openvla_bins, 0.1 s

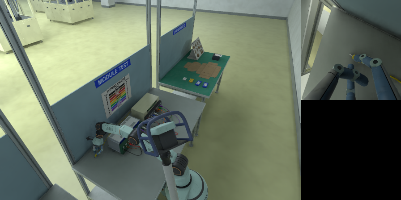R -479 463 1556, -25 96 16, 44 -4 90, 26, tips 0 29 102, 15 9 146, -15 8 146. Base. Camera 1350, -1 -79 -61

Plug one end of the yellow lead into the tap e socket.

128 129 129 128 128 128 47 128 128 128 128 128 128 128 128 128 128 128 128
